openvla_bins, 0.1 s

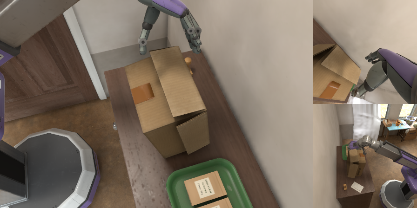R 28 -126 552, 3 87 49, 99 -7 8, 93, tips 15 -10 122, 21 103 119, 4 105 123, -13 105 119, -28 101 98. Camera 816, -2 -48 -87

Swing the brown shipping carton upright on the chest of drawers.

130 116 143 119 131 128 255 128 128 128 128 128 128 128 128 128 128 128 128 128 128 128
